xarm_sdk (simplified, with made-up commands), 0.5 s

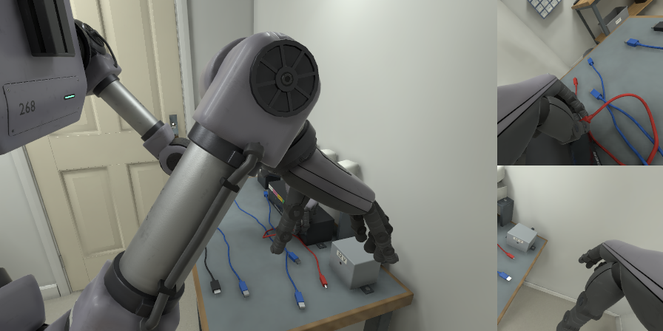R 487 -226 295, 0 0 -100, 100 0 0, 96, tips 15 -12 123, 26 105 124, 5 106 125, -16 106 122, -40 102 103. L 578 146 54, 5 0 -100, -15 99 -1, 4, tips 16 -37 124, 21 -56 126, 5 -56 125, -12 -43 56, -28 -40 50. Base. Camera 359 -495 514, 11 92 -37, 99 -12 0
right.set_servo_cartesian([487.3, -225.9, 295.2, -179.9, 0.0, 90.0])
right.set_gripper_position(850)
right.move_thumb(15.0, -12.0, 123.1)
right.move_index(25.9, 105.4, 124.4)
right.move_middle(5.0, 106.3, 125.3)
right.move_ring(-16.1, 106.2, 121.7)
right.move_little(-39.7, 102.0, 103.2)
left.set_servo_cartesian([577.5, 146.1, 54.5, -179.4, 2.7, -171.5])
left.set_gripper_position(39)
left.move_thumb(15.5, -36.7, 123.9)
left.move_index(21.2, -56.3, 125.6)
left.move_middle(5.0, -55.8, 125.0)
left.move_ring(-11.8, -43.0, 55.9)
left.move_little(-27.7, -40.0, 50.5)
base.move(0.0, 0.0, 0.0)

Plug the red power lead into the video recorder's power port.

right.set_servo_cartesian([488.6, -225.4, 295.8, -180.0, 0.0, 90.0])
left.set_servo_cartesian([577.0, 145.2, 54.1, -179.5, 3.2, -171.3])
left.set_gripper_position(0)
left.move_thumb(20.3, -72.6, 105.0)
left.move_index(19.2, -33.2, 114.0)
left.move_middle(5.0, -37.9, 114.8)
left.move_ring(-11.7, -43.1, 56.0)
left.move_little(-27.5, -40.0, 50.4)
